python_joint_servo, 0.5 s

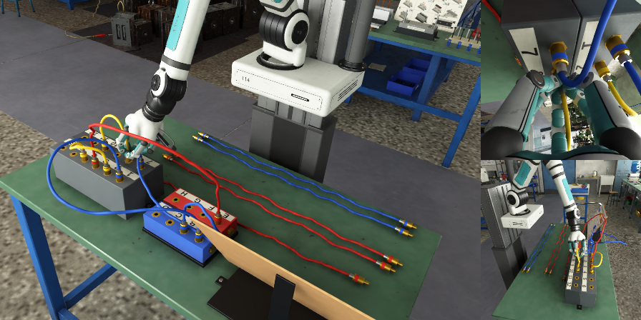R joints 13 31 127 -81 23 120, 512 -199 145, 19 -45 -87, 52 -71 48, 10, tips 0 -9 145, 10 3 143, 4 14 146, -13 8 146, -11 -6 146. Torso joints 796. Base. Camera 1144 564 798, -70 -44 -57, -57 82 6
arm.servo_j([0.220, 0.538, 2.213, -1.416, 0.408, 2.086])
arm.gripper.move(0.010)
arm.move_thumb(0.000, -0.009, 0.145)
arm.move_index(0.010, 0.003, 0.143)
arm.move_middle(0.004, 0.014, 0.146)
arm.move_ring(-0.013, 0.008, 0.146)
arm.move_little(-0.011, -0.006, 0.146)
torso.move(0.796)
base.move(0.000, 0.000, 0.000)

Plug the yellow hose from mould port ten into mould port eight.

arm.servo_j([0.223, 0.587, 2.204, -1.512, 0.411, 2.175])
arm.gripper.move(0.028)
arm.move_thumb(0.000, 0.016, 0.125)
arm.move_index(-0.024, 0.008, 0.113)
arm.move_middle(-0.015, -0.021, 0.112)
arm.move_ring(0.014, -0.020, 0.112)
arm.move_little(0.025, 0.008, 0.112)
torso.move(0.795)
